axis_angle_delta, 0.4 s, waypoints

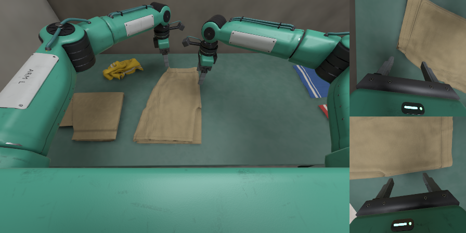R 643 -121 923, 0 9 -100, 100 -3 0, 82. L 773 45 916, 1 -8 -100, -99 -12 0, 77. Base. Head 0 58. Camera 122 -1 1386, 53 0 -85, 0 -100 0

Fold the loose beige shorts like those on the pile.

right position: 11.1 0.4 -2.9; rotation: 0.67 -0.14 0.73 1.9; gripper: 7.9
left position: 1.7 -2.1 -2.5; rotation: -0.28 -0.04 -0.96 5.3
base: 0.0 0.0 0.0
